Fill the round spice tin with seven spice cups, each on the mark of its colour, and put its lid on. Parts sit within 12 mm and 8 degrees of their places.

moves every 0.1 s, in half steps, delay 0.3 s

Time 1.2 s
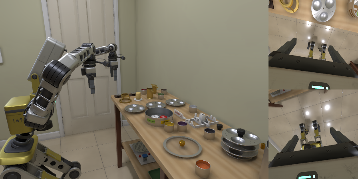C517 R442574495500600500532500405110e427536426 L462578584500600500532500405110e393543591

hold
R500496500 L500496500
R500486500e500486500 L500486500e500486500
R500474500e500472500 L500474500e500472500
R500462500e500462500 L500462500e500462500
R500452500e500458502 L500452500e503458496
R500448500e500456502 L500448500e503456496
R500454500e500456502 L500454500e500458498
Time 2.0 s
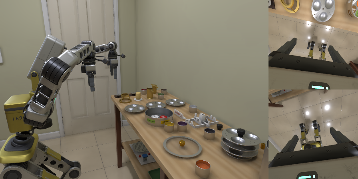C517 R442570495500600500532500405110e427533426 L462574584500600500532500405110e393540591

R500458500e500458500 L500460500e500458500
R500460500e500458500 L500460500e500458500
R500460500e500458500 L500458500e500458500
R500460500e500458500 L500458500e500458500
R500456500e500458500 L500458500e500458500
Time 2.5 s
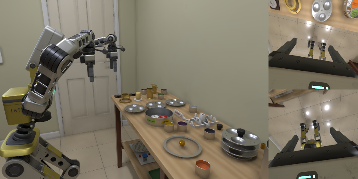C517 R442557495500600500532500405110e427522427 L462561584500600500531500405110e394529590

R500458500e500458500 L500460500e500458500
R500460500e500458500 L500460500e500460502
R500460500e500458500 L500460500e500460502
R500458500e500458500 L500458500e500458500
R500464500e502460498 L500462500e500458502
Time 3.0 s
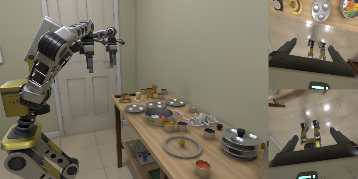C517 R442546495500600500532500405110e427511427 L462550584500600500532500405110e394517590

R500474500e503464496 L500474500e497462506
R500488500e500480498 L500488500e497478506
hold
L500500500
hold
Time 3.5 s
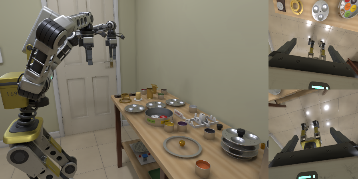C517 R442537495500600500532500405110e427500426 L462541584500600500532500405110e393506591

hold
hold
B502500497
B506500489
B512500479
L504500499 B518500470
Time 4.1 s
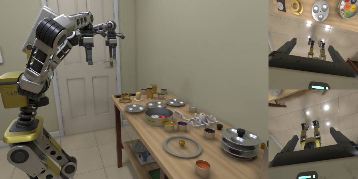C517 R442537495500600500532500405110e427499426 L462541584500600500531500405110e393506591

B523499462
B528499454
R500500498 B532498446
B536498439
L502500498 B539497433
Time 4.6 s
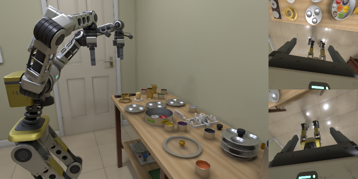C517 R449537488500600500522500402110e428499422 L479541575500600500522500402110e408506589

R500500498 L501500496 B542497428
B545497424
L500500498 B547497420
B548496418
R500500498 B548496417
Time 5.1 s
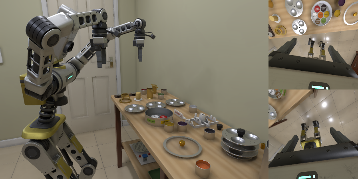C517 R464537470500600500497500400110e427499412 L514541547500600500497500400110e447506579

B548496417
B548497418
B547497421
B545497424
B542497428
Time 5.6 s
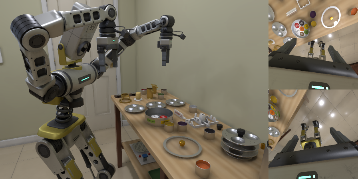C517 R475537443500600500467500406110e423499399 L546541501500600500467500406110e492506552

B539497433
B536498439
B532498446
L500500502 B528499453
B523499461
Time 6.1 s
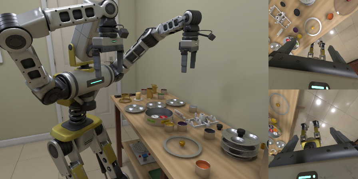C517 R479537417500600500443500418110e416499389 L562541455500600500443500418110e524506517

R500500502 B517500470
B512500479
L499498504 B507500489
R502498502
L502500502
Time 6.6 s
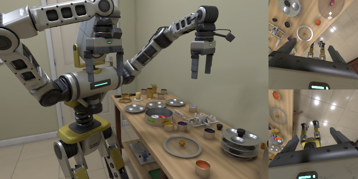C517 R477537403500600500432500427110e410499384 L566541427500600500431500427110e538506493

hold
L500500500
hold
hold
hold
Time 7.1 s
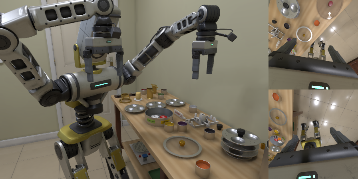C517 R477536402500600500431500428110e410499384 L566541426500600500431500428110e540506490

L508510512500494500460
L518522525500488500460
L531538546500484500460e532516550
L540550560500484500460e539524566
L545560567500484500460e538528572
L547562569500484500474e538538572
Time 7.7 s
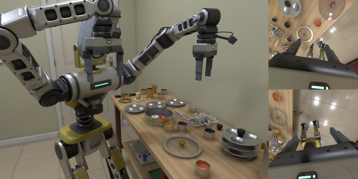C517 R477537402500600500431500428110e410499384 L568544429500600500435500424070e542506493

L546562571500484500500
L548562571500484500500
L547562569500484500500e526548561
L545564569500486500500
L545568567500486500500e519552554
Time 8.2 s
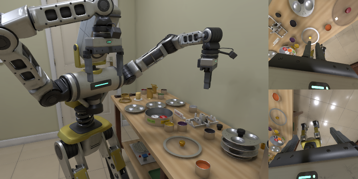C517 R478537402500600500431500428110e410499384 L580560448500600500447500415016e551515512

L544570564500484500500e516554549
L540576560500484500500
L539580558502484500500
L535582553502484500500e506550536
L532586548500484500500
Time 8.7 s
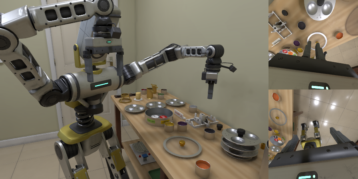C517 R478536402500600500431500428110e410499384 L592578466500600499460500408016e557528527

L529592542500484500500
L524594535500484498500e503544519
L518596527500486498500
L513594520500486500500
L508580512500484500500
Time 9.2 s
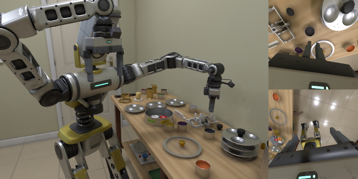C517 R478536402500600500431500428110e410499384 L601602478500600500474500404016e558541536

L503562505500484500500
L502540500500484500500
L500524500498486500500
L500514500498492498500
L500510500500496500500
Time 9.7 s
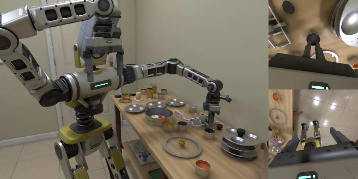C517 R478536402500600500431500428110e410499384 L603623482500600501488500401016e559549536

hold
L500500498500500500500
hold
hold
L500524502
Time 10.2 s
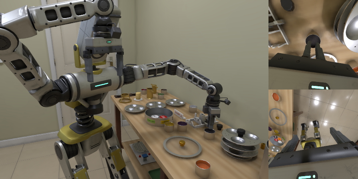C517 R478536402500600500431500428110e410499384 L604626482500600500494500400016e560550536

L500544500
L500540500
L500522500500500500518
L500510500
L500506500
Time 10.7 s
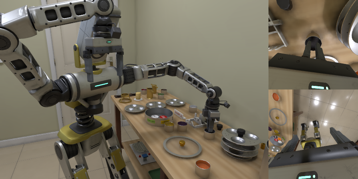C517 R478536402500600500431500428110e410499384 L604632482500600500493500400016e560552535

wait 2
L500502500
L500498500
L500484500
L498464502
L493438507
L485420518
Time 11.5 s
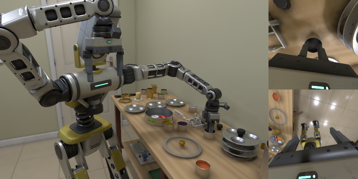C517 R478537402500600500431500428110e410499384 L603633482500600500493500400030e560552534

L467424537
L450440556
L439464571
L434484576
L432496577
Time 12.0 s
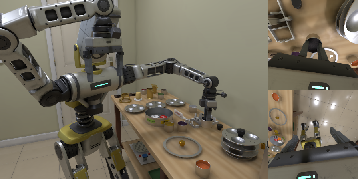C517 R478537402500600500431500428110e410499384 L598616488500600500493500400030e557550543

L429500579
L429500579
L431502579
L431502579e409552555
L429502579e404542548
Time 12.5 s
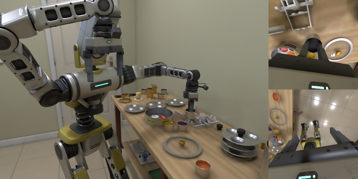C517 R478536402500600500431500428110e410499384 L580612508501600500493500400030e541560565

L430504575e401514544
L434506574e397484543
L447506562e411476531
L462510546e432488519
L479514525
